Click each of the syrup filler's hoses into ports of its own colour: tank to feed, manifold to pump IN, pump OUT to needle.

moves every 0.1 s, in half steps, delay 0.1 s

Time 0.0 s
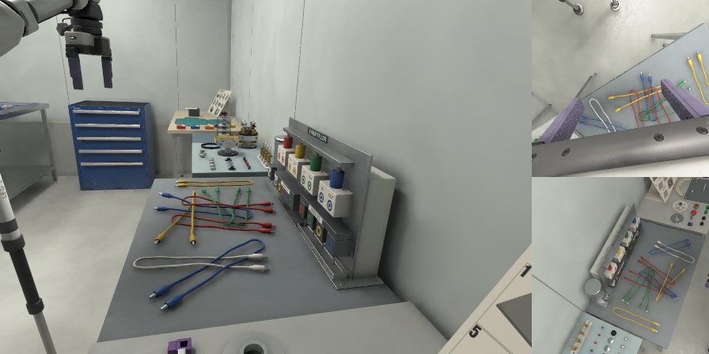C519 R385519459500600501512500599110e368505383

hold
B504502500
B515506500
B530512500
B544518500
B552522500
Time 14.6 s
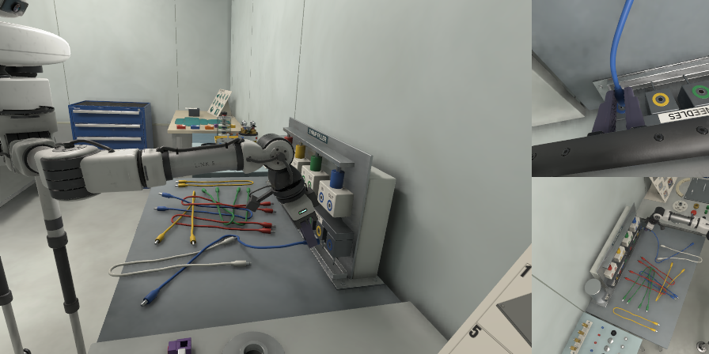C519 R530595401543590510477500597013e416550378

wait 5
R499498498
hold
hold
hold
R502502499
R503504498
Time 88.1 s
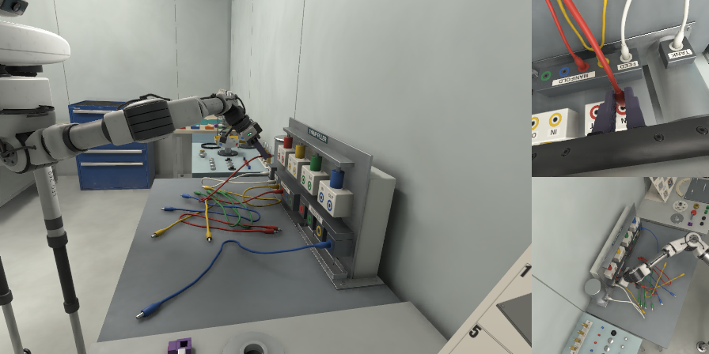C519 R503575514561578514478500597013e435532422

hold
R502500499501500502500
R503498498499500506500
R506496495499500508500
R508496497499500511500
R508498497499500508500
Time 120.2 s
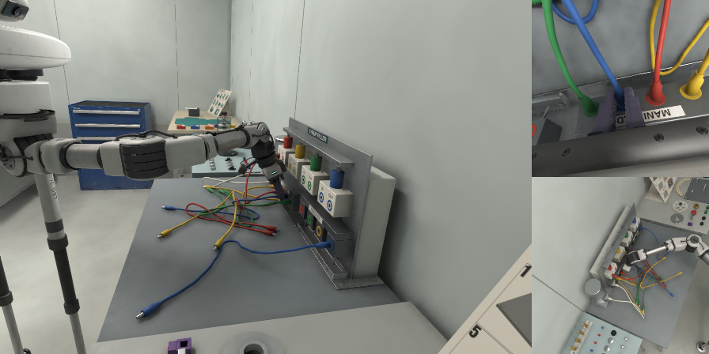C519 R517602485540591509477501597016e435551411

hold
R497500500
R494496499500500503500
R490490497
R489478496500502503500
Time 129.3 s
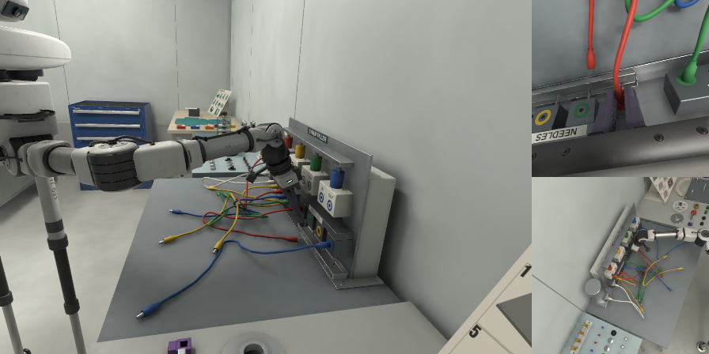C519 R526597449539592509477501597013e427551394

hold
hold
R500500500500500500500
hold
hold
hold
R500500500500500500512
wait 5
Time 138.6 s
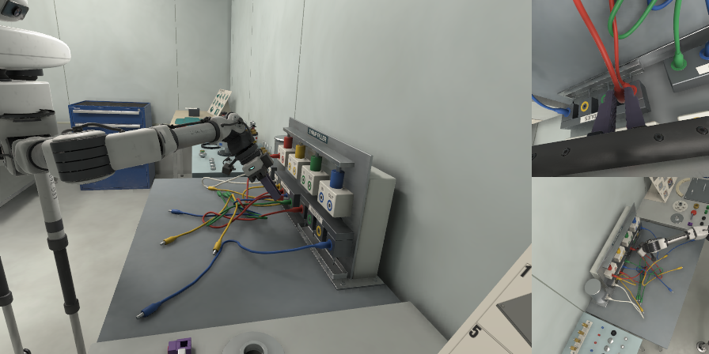C519 R511584451560579495507501600013e419543384

R478446625502480499500e533468563
R479448627500478500500e535474569
R481454623500478500500e533474573
R483466616502480499500e529482568
R489482601502484499500e525492562
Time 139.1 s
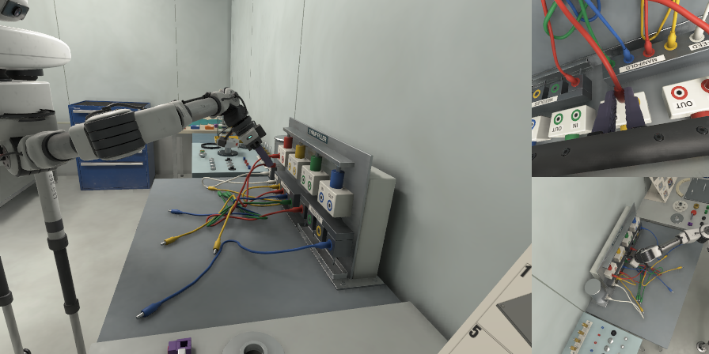C519 R505571482561579506489501599013e427535400

R493496583502486499500e522502551
R499512561502490499500e518508539
R504522542502494499500
R509524521500496500500
R509522508
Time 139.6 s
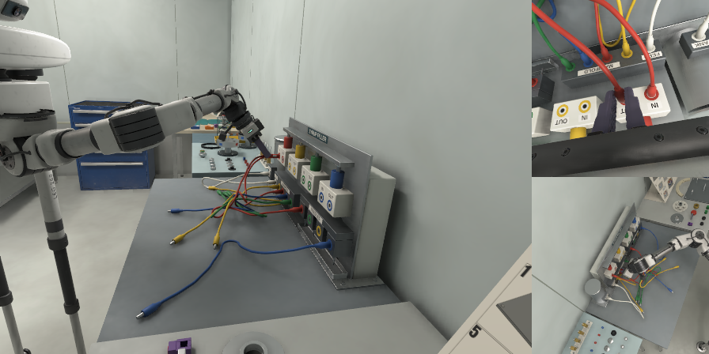C519 R504571501560579513478500598013e432536412

R507516502
R506510501
R503504500
hold
hold
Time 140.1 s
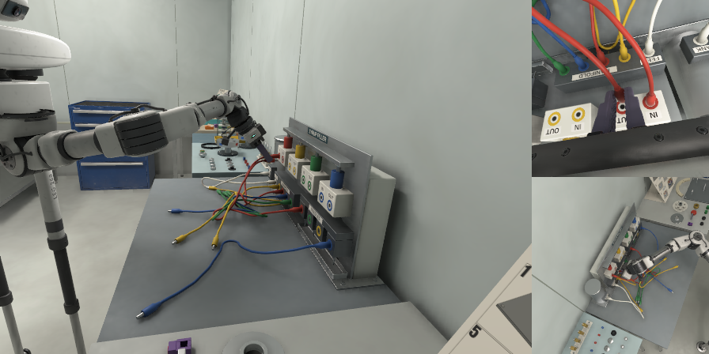C519 R506575503560579514477501597013e433538413

hold
R503496498
R508494497501502502500
R509494496
R508494497500500503500
R506496498
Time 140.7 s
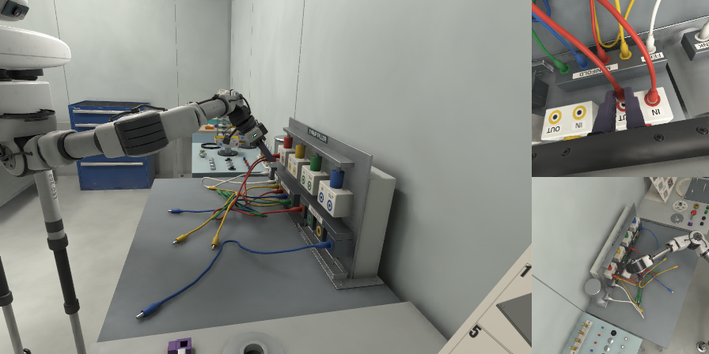C519 R507574502560579514478500597013e433538413

R508498501
R510500503
R510502503
R510502503
R512502503
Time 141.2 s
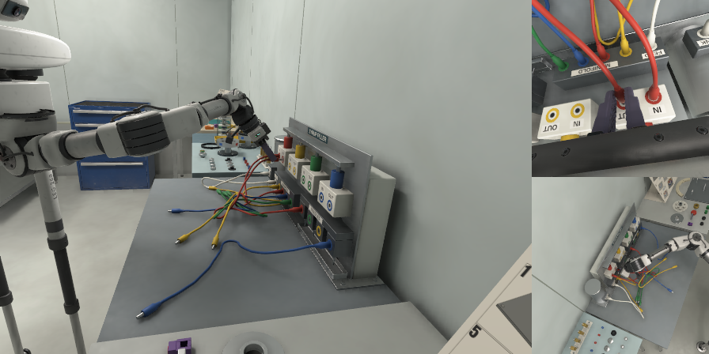C519 R509574502559580514477500597013e434538414

R512502503
R511502504500500497500
R512502503
R516500505502500496500
R519500505
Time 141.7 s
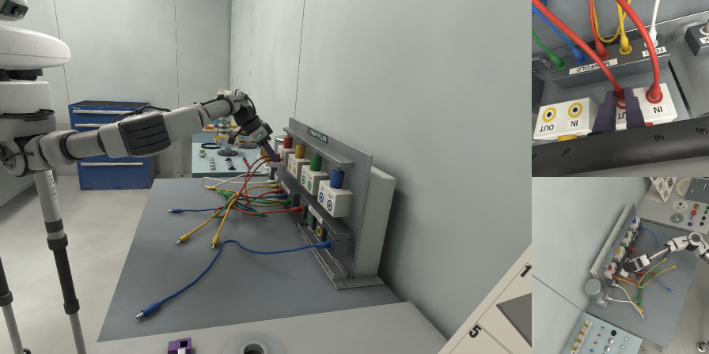C519 R511574502559580513477501597013e434539416

R521498504502500496500e500494507
R524498505e500496507
R528498507502500493500
R530498507503500490500
R533500507504500489500
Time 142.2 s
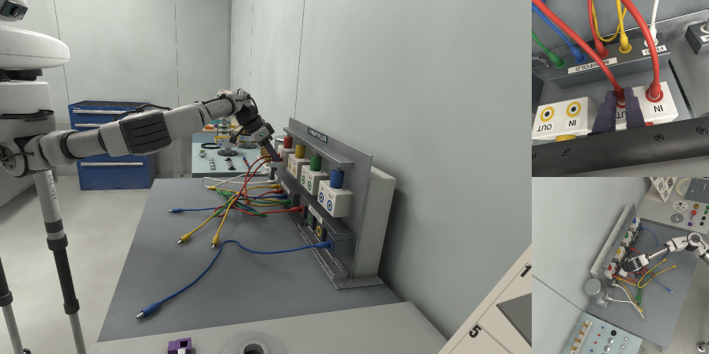C519 R512574503558580513478501597013e435538417

R536500508503500488500
R503502500500500500500
hold
hold
hold
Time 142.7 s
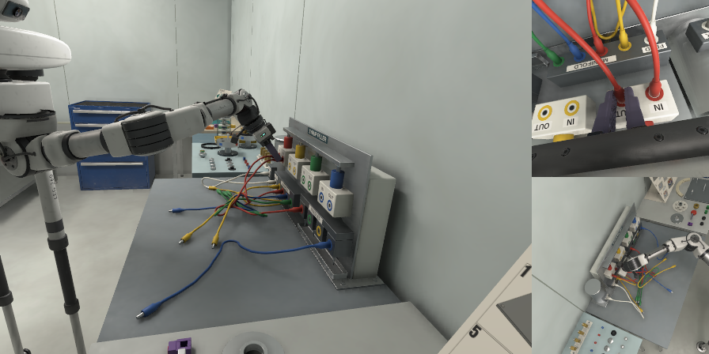C519 R513574503559580513477501597013e435539418

hold
hold
R498504501500500503500
R496504501498500507500
hold
R496504501499500506500
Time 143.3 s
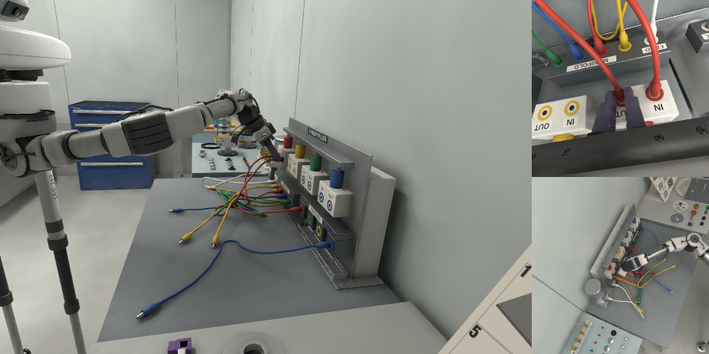C519 R513574503557581512477501597013e435539418

hold
hold
R500500500500500500500
hold
hold
hold
R500500500500500500512
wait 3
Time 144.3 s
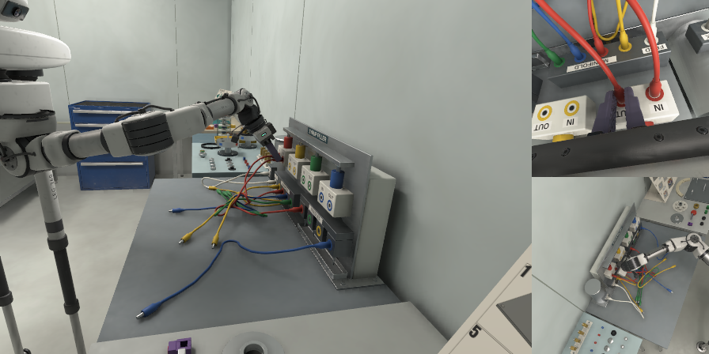C519 R513574503557581513477501597019e435539418

R497498500
R492496499500500503500
R486490495500502503500
R481482492500504503500
R477474483498510501500
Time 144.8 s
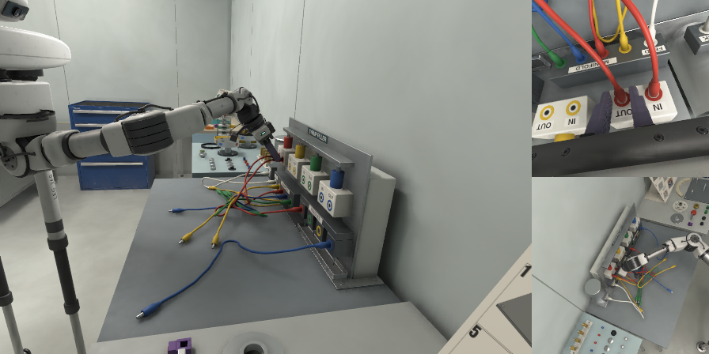C519 R512573503556582512478501597025e435538418

R470470470498522501500
R462470454500534503500
R455474438500548503500e481460482
R452484424500560503500e481462482
R450496412501570504500e483470481
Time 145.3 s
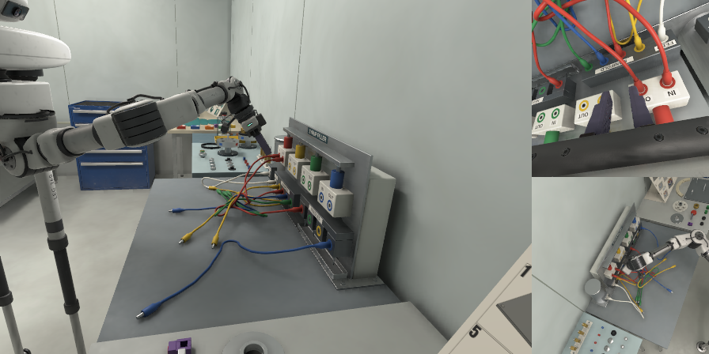C519 R503566493556583499501501600025e432532414

R451510404502576506500e485480481
R452524401502580506500
R449534401501580504500
R449548401501580504500
R449556401504580505500e488506464
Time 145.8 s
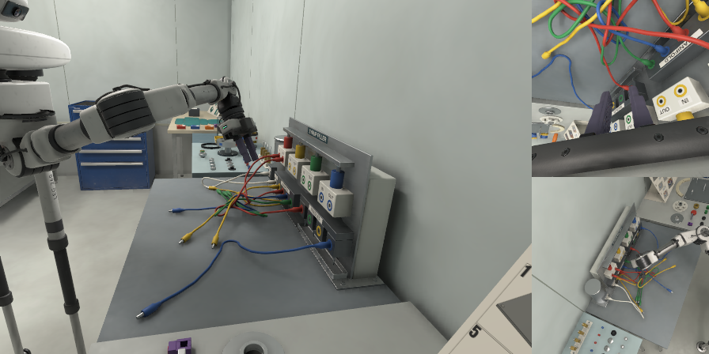C519 R491569469540585467562501578025e428528408

R449564401505580504500e480494460
R449566403504580502500e478502454
R452572408504576502500e476504455
R457576417504568502500e477506457
R462572428503556500500e480516457
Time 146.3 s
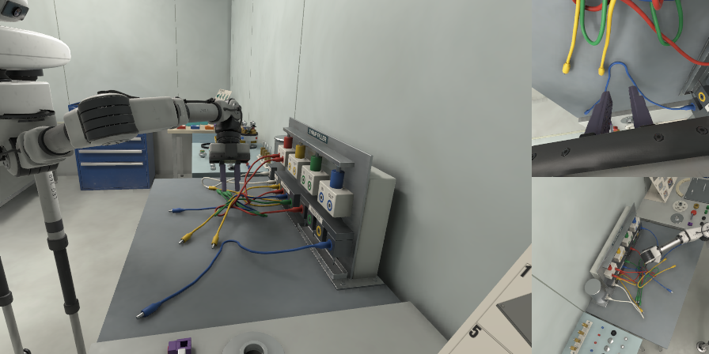C519 R478585445508588453598501520025e423529397

R470566445502544499500
R480558460502532499500
R486546475503522500500
R493530488
R496516495500504500500
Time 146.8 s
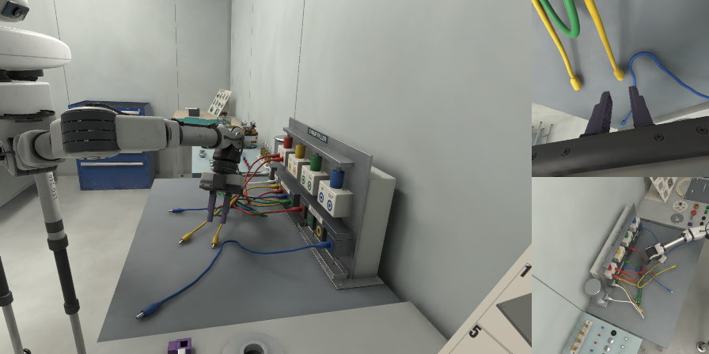C519 R471601431491589455598501483025e420535388

R499506498
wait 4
R502500499
hold
hold
hold
R500506500504498499496
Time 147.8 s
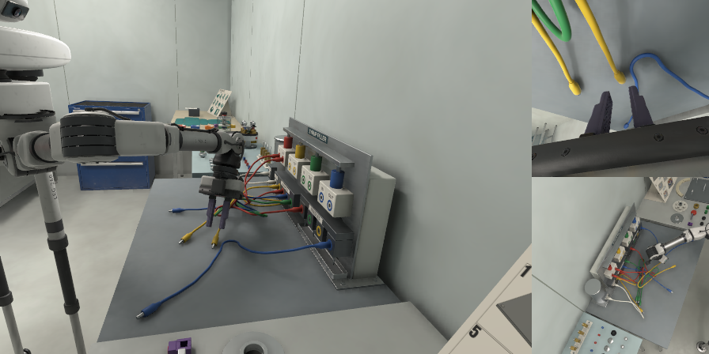C519 R470604430490589455598501481025e420536387

R499514498509494498500
R498526497513490497500
R499534498518488497500e481518469
R499534498515492496500e485514477
R499530498509496498500e492514486
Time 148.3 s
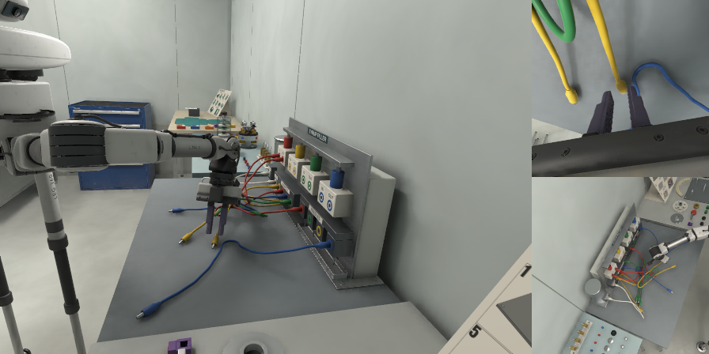C519 R470609430495593464599501488021e417539383

R500522500e498512494
R500514500e502508499
Re502506499
R500502500500500500479
R503500500
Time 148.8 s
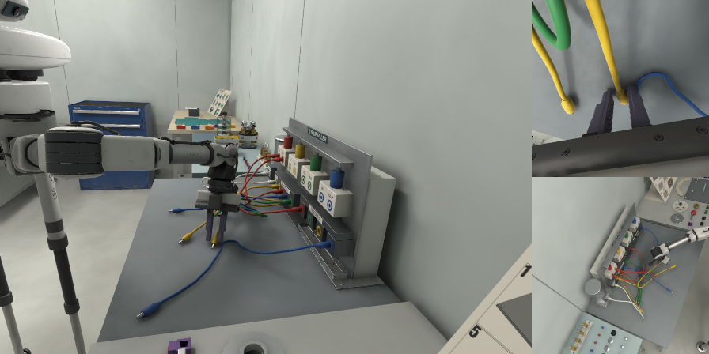C519 R470613430496594466599501489021e416542381

hold
R503500500
hold
hold
hold
hold
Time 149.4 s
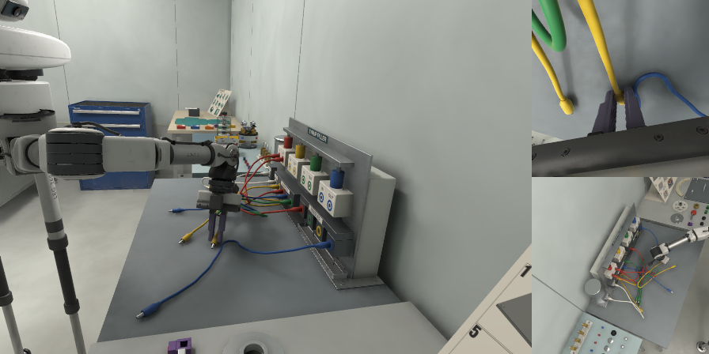C519 R470613430496594466599501489013e416542381

hold
R500494500
R500488500
R502476499500496500500
R504464499498494501500
R512452499497488500500
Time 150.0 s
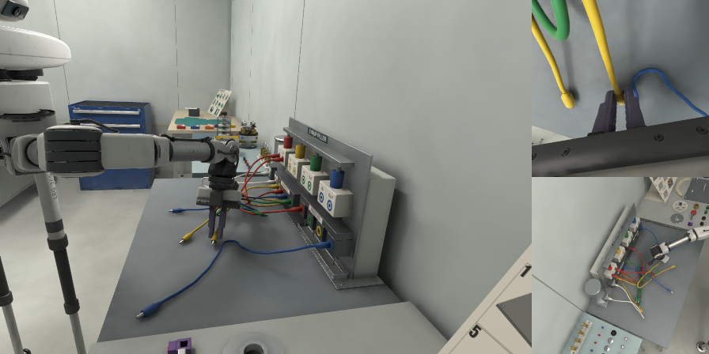C519 R471610430496594466600501491013e416541381

R522448496496478501500e496468508
R531448491494468499500e496464511
R540452490493460500500
R546462488492450499500
R552472485489444499500
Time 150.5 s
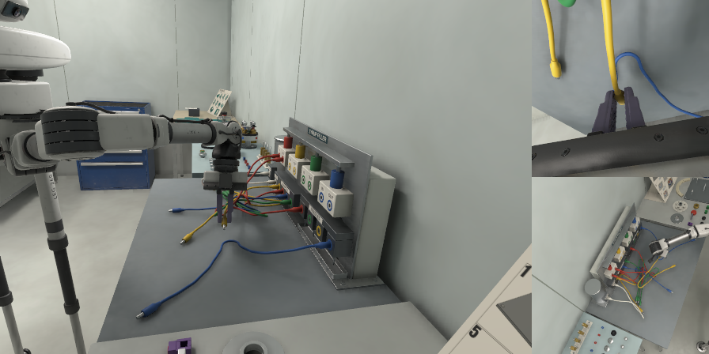C519 R478597428506592462599501517013e415534383

R555482483489440496500e489484496
R557486482491440494500
R557490482491440494500
R557492482492440493500
R556492485492440493500e478504474
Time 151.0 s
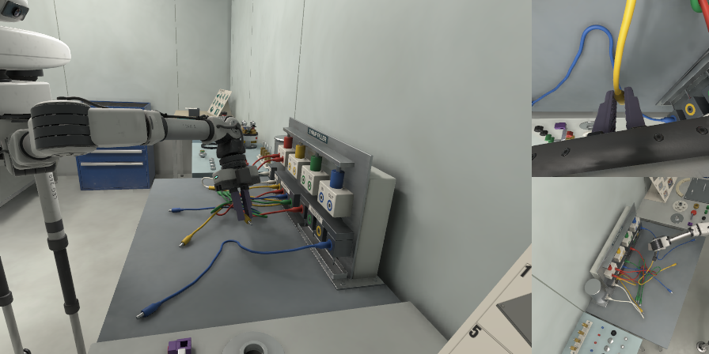C519 R492593424530588463577501564013e413532381

R555492483493440490500e474504472
R556492485494440489500e473508471
R556494485496438491500e472520466
R556492485497438490500e474526467
R556492485499440488500e474534467
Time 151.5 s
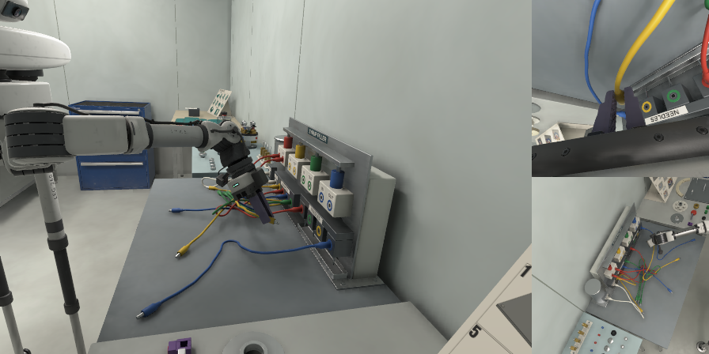C519 R507591420553582481532501595013e407534374

R553496484500444490500e482538473
R552502485500448490500e490542480
R547506489501454492500e497542487
R540512492502464493500e505540494
R532520496502474496500
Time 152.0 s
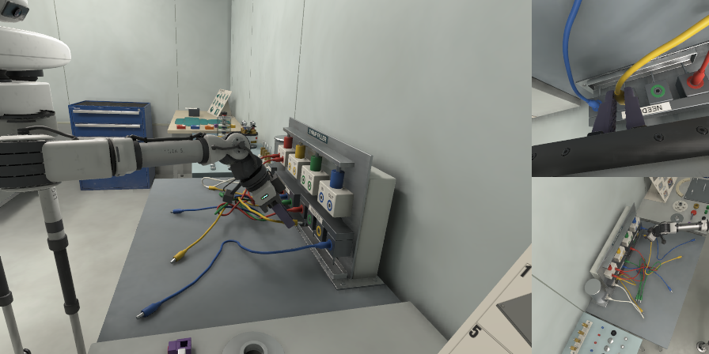C519 R520590417563577508488500599013e403544369

R526524498500482497500
R518524501
R511520501
R507514502
R504508499
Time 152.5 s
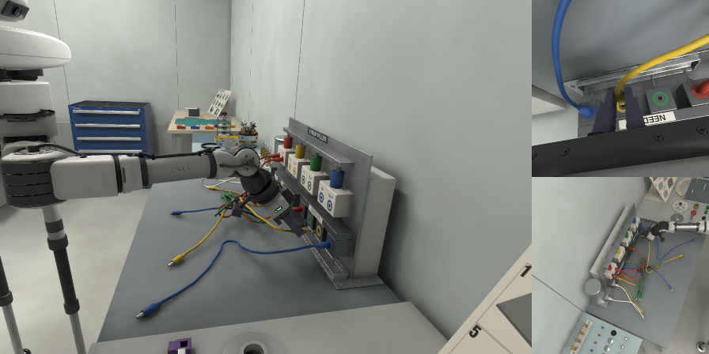C519 R525596417564576515478500597013e406551369

hold
R502502499
hold
hold
hold
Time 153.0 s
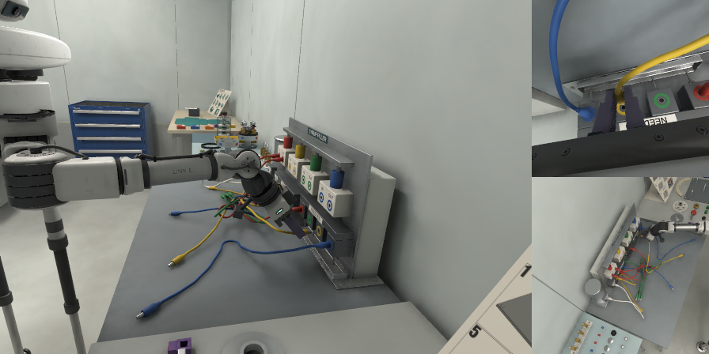C519 R525597417564576515478500597013e406551369

hold
hold
hold
hold
hold
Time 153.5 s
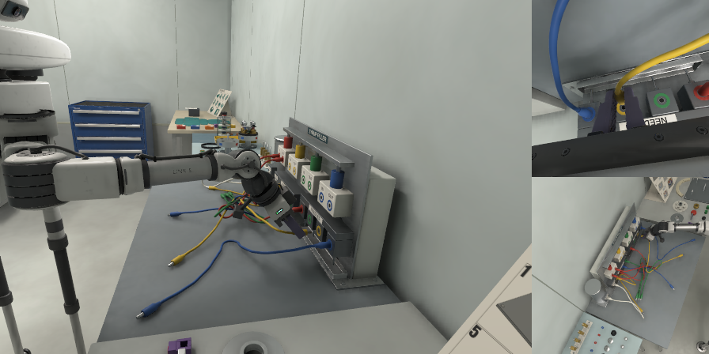C519 R525597417564576515478500597013e406551369

hold
R503496498
R506494498
R508494497498498501500
R509496498
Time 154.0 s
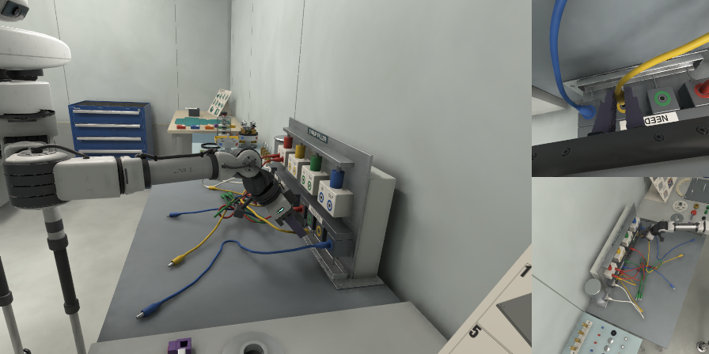C519 R526596416563576515478500597013e407551370

R510496500
R511498501500500500500
R511500501
R511502501
R511502501
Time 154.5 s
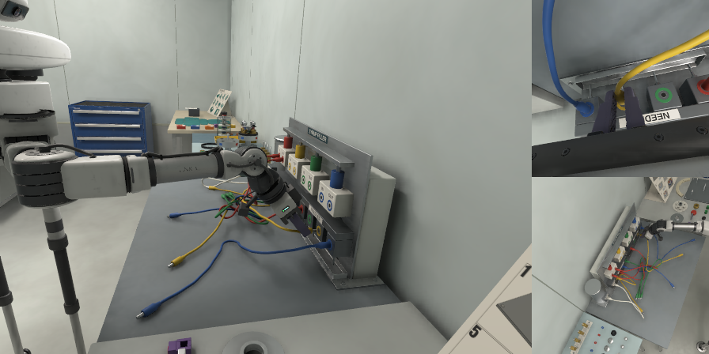C519 R529596416563576515477500597013e409551371

R510504503
R510504503
R511504501e505496506
R511500501500500497500
R514500502
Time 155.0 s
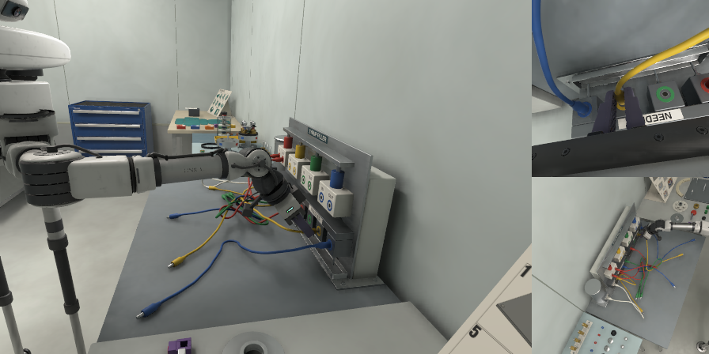C519 R531596417563576515477500597013e411552373

R518500504
R520498503502500496500
R521498504
R525498503501500494500
R528498504501500492500
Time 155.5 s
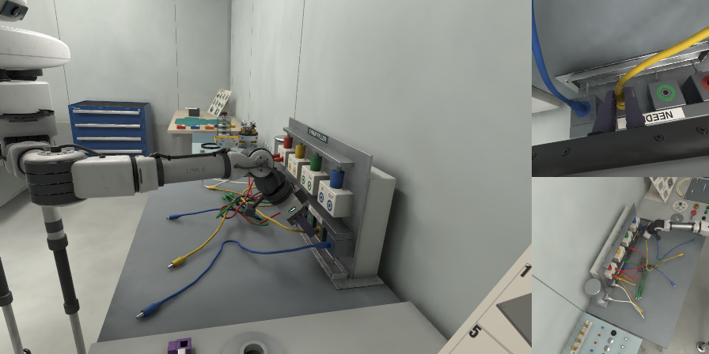C519 R532596417562577515477499597013e412552374

R531498504
R532498506501500489500
R533498507501500489500
R538498506500500487500
R503504500500500500500
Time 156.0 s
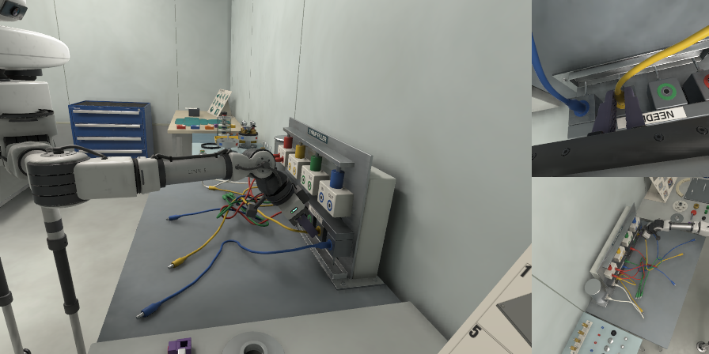C519 R533596417563576515477499597013e413553375

hold
hold
hold
hold
hold
